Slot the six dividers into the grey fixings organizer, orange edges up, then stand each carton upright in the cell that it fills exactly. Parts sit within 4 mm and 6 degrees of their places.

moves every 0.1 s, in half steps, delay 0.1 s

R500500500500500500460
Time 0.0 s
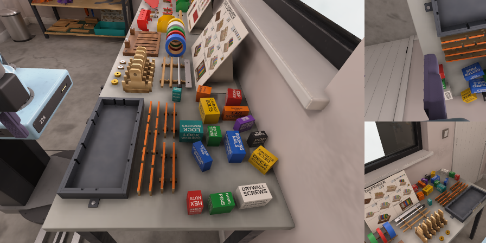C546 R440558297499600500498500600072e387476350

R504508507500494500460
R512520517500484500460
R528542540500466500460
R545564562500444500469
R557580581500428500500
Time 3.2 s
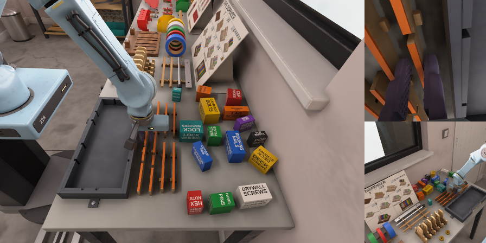C546 R474622348499600501400499497016e427504349

hold
hold
hold
hold
hold
R498498500
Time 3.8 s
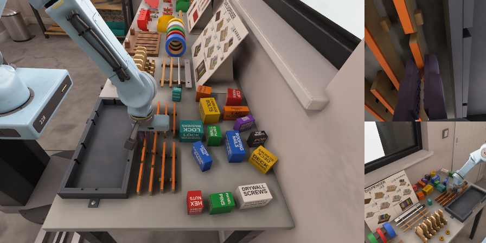C546 R474622348499600501400499497005e427504349

R498492500
R498478500500500500500
R498454500
R496436501
R481440502499500506500
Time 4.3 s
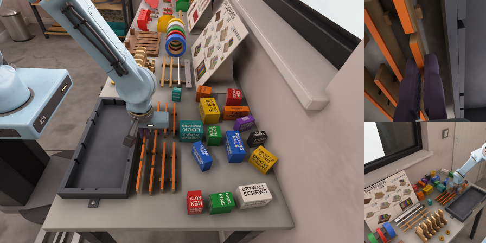C546 R474617347499600501400499497005e424501349

R463458501499500512500
R438478502502500519500
R418494501503500523500
R416506500500500525500
R426514501499500522500
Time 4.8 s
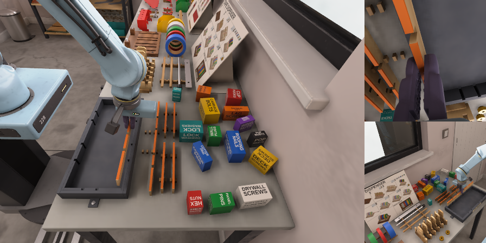C546 R460607347487599501401487497005e416493350

R452516501501500515500
R475514500501500506500
R492508500
R498504501500500502500
hold
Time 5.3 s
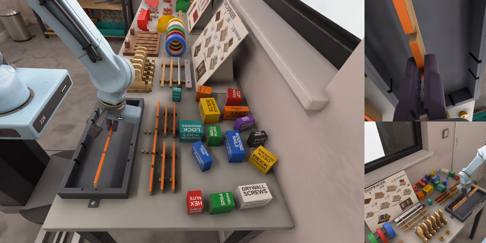C546 R449610347476597501403476497005e416493350

hold
hold
R502504500
R502508500
R500510500
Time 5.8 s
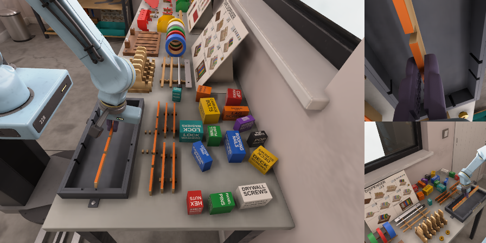C546 R449611348475597500403475497005e417493350

R500510500
R500508498
R501504496
hold
R500500498
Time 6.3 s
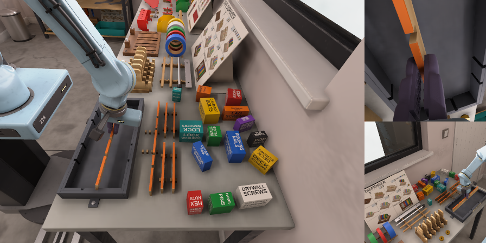C546 R449613347475597500403475497005e418495349

R500500498498500500500
R502502499499500496500
R502502500498500489500
R501502502499500485500
R500504502500500482500
R498506501501500480500
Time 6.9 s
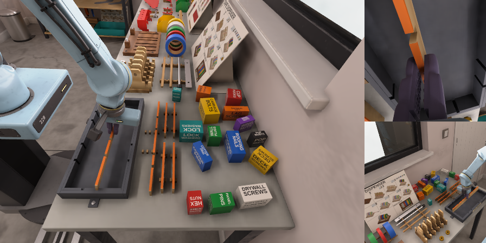C546 R449613347481598500402481498005e417493350

R498506500499500479500
R498506500499500479500
R498506500
R498510500501500496500
R500512500
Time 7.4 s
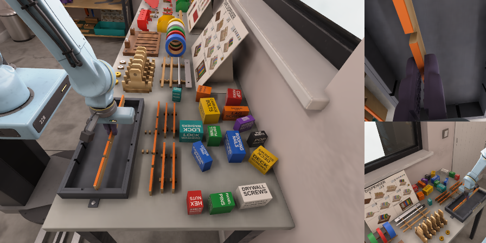C546 R449615347499600500400499497005e413491349

R500512500
R500510500
R498512500
R499512498
R500512498
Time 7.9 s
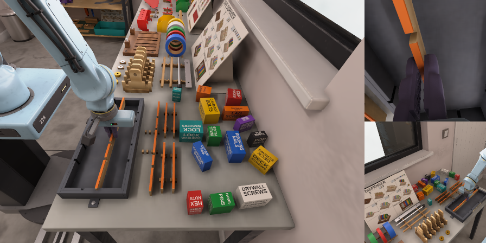C546 R448618347499600500400499498005e416493349

R500508500500500500510
R500504500500500500509
hold
hold
hold
